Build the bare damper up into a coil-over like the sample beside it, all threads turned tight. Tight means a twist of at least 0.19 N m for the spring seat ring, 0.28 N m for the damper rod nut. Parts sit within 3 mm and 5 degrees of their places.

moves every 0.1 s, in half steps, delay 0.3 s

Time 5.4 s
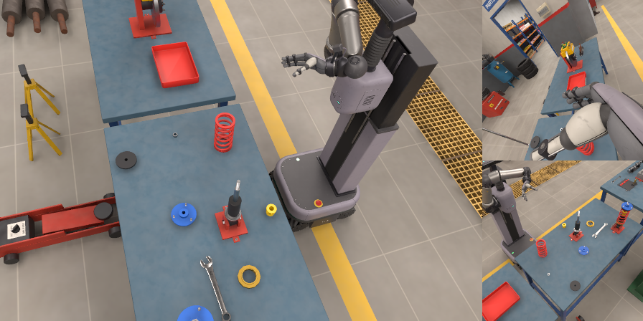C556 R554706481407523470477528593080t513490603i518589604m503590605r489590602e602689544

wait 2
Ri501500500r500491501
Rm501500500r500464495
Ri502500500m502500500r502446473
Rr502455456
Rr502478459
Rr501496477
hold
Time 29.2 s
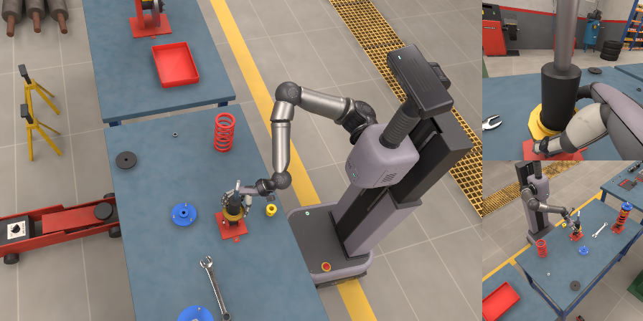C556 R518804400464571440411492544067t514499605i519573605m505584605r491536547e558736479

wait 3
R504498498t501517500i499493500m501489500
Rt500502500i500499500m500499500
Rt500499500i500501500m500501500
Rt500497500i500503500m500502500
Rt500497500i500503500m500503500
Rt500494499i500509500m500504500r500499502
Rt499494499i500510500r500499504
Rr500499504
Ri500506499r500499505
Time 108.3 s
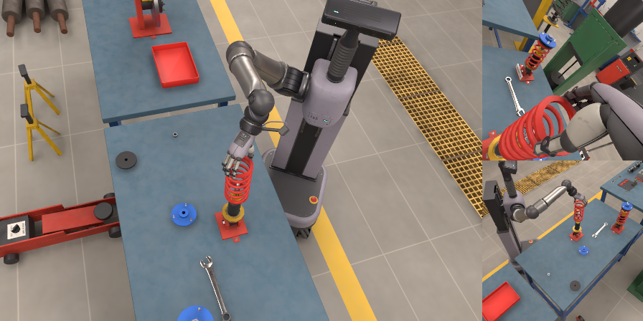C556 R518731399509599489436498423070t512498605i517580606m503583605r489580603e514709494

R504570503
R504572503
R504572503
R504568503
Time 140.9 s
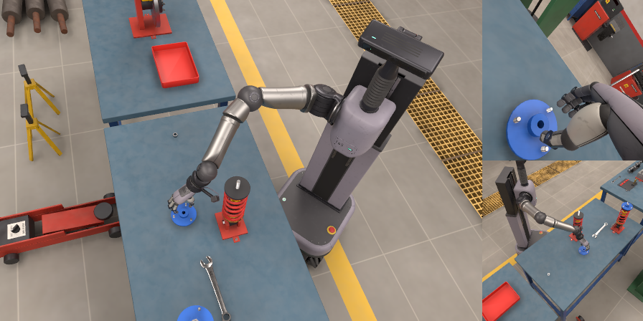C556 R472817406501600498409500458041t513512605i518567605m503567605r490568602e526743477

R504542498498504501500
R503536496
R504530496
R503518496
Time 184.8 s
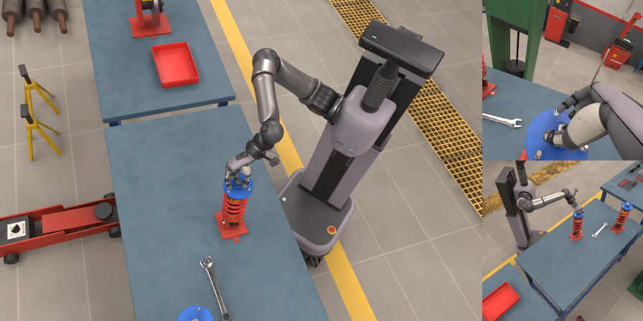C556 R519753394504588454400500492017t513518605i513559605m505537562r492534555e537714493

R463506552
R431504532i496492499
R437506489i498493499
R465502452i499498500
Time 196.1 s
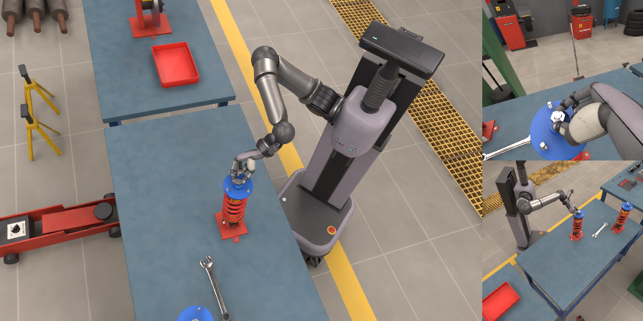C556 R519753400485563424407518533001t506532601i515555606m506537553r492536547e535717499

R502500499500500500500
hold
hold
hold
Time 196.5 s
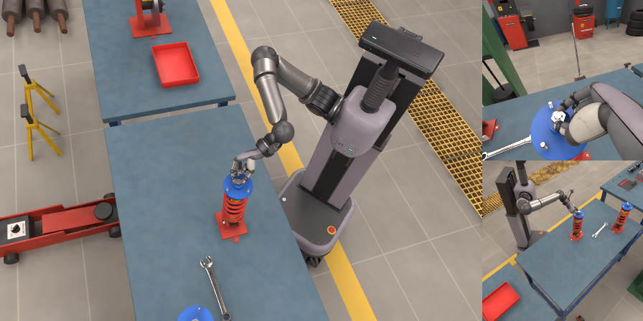C556 R519752399486563423407518531001t506533601i514555606m506537553r492536547e535717499

R502498499500500500500
hold
hold
hold
hold
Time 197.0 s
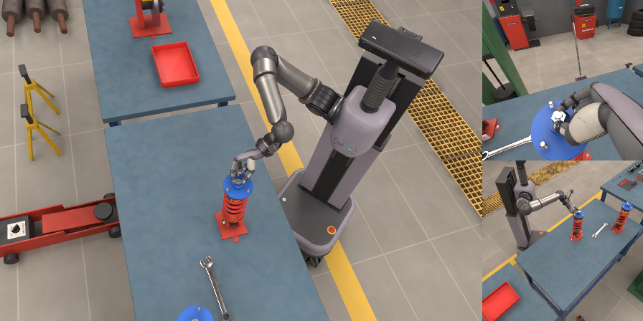C556 R519752399487562423407518530001t506533601i514556606m506537553r492536547e535717499

R499502503502500499500t512521490i504471487
R496506506503496501500t501502499i500497499
R496506506503490501500t500499500i500502500
R497506504503488501500t500498500i499503500
R497504504502488499500t500498500i500504500
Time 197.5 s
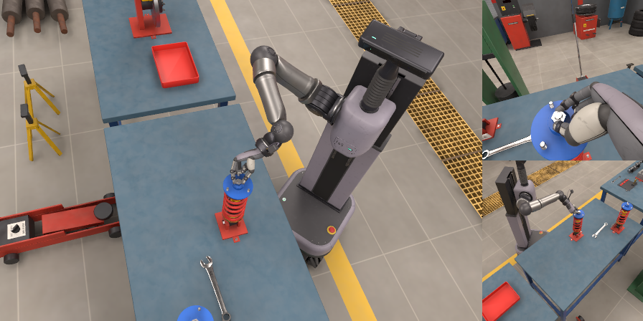C556 R518752399488563423406518529001t506532601i514555606m506537553r492536547e535718500

R498502501502492499500t501491501i499508500m500500502r500499502
Rt504487502i499511500m500500505r500499504
R500498500500498500500t506486502i498512500r500498505
R502490499502498499500t505493502i498508500m500500505r500498505
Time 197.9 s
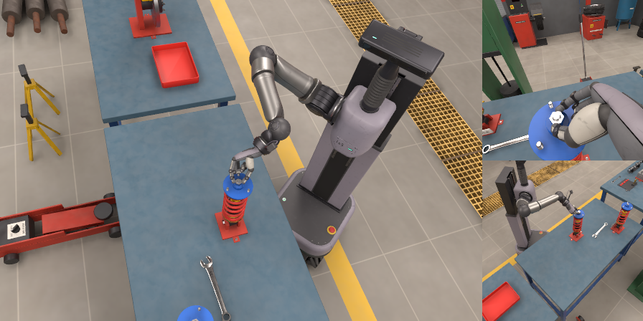C556 R518753400493563423404518523006t507528602i515557605m506537553r492536547e534720502

R504482503i499498500m500500505r500499505
R506478513510498497500i500495500
R506478521516496496500i500495500
R506478530524496495500
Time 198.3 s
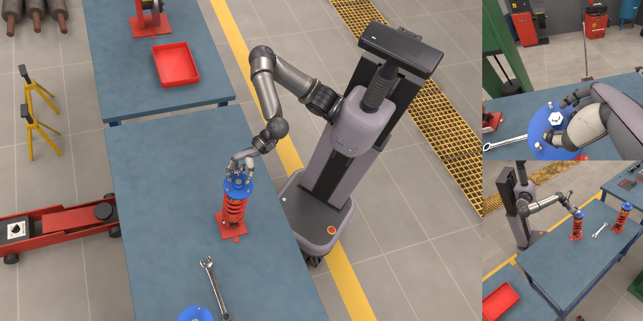C556 R518752400495564423404518522025t512515604i513568605m506537560r492533553e534720503

R508480534527494496500r500500501e503498510
R508486530524496495500e498504505
R506492521518496496500e495510503
R504496512
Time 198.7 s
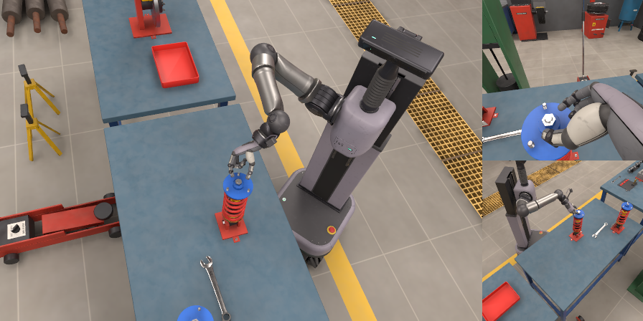C556 R519749405498572431404518522022t512515605i513563605m506537562r492534555e535719505

hold
hold
hold
R504498504t500496500i500504500
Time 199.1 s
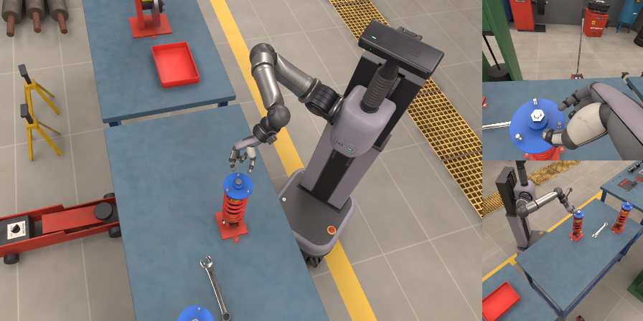C556 R519748408501577437404518521022t512515605i513563605m506537562r492533556e535720505

R510496511498502501500t500488500i500512500
R519494524495502503500t500480500i500520500e494522523
R528490538488502504500t500477498i500522498e488542535
R537486553484502504500e484562548
R545484567480504505500e486574556
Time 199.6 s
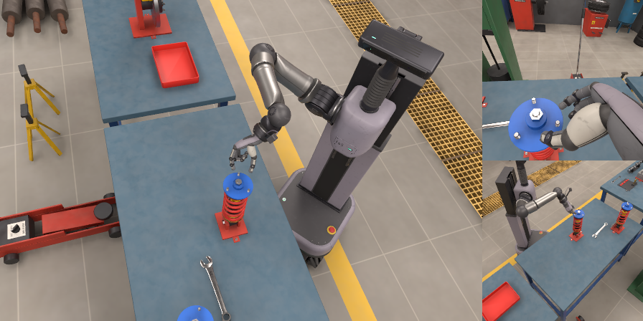C556 R520748410500577436404518522037t512506605i512574606m506537562r492533556e535721507

R549482576479504504500e491578558
R552480577479504506500e497574557
R545482569482504504500e501564547
R539486556484504504500
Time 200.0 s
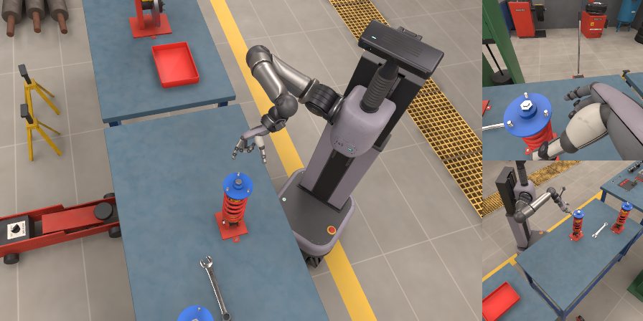C556 R526745418497571429404518521060t512490603i512588604m506537562r492533556e533729513

R528490538489502501500
R519494524492502502500
R511496513
hold
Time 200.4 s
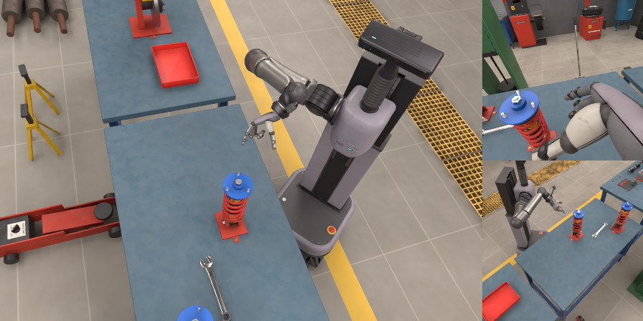C556 R533742430494562422404518522061t512489603i512589604m506537562r492533556e533741522

hold
hold
hold
hold
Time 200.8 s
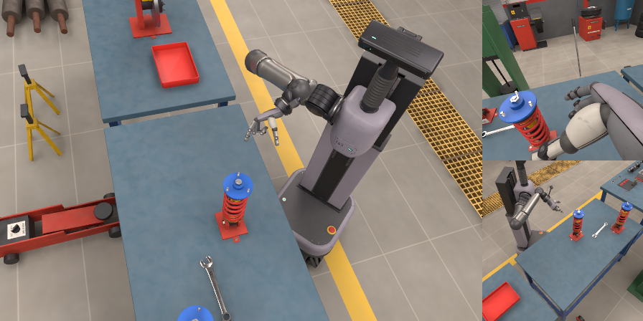C556 R535742432493560421404518522061t512489603i512589604m506537562r492533556e533743524

hold
hold
hold
hold
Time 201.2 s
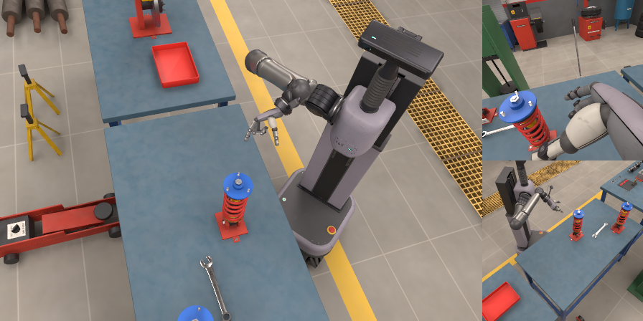C556 R534742432493560421404518522061t512489603i512589604m506537562r492533556e533743524

hold
hold
hold
hold
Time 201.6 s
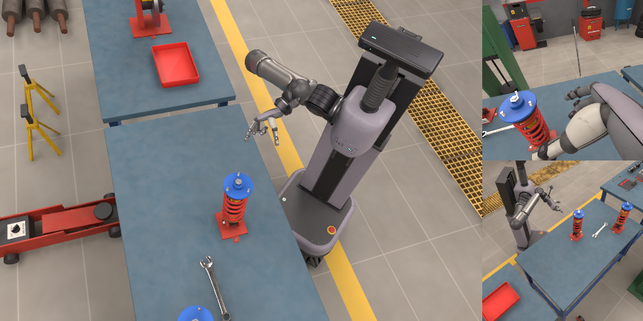C556 R534742432493560421404518522061t512489603i512589604m506537562r492533556e533743524

done
